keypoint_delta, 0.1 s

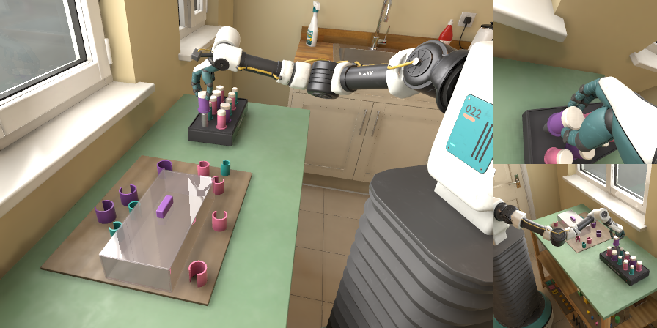R -127 445 1101, 0 100 -1, -68 0 73, 32, tips 16 23 124, 24 70 125, 6 70 125, -10 43 56, -22 42 51. Base. Camera 616, 3 55 83, 100 -5 0

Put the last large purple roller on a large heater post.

R502507503490500510511500489t501511498i499494499m500495499r500499501l500500500 B500500500
